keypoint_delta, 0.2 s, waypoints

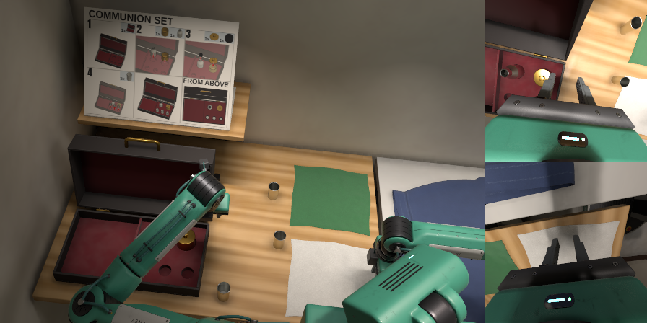R 446 1297 741, 0 100 0, -9 0 -100, 30. L -26 1197 866, 2 93 35, 100 0 -4, 44. Base. Camera 1355, 4 75 66, 100 -6 0

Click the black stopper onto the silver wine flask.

R500500500 L548515515486493526487494507 B500500500
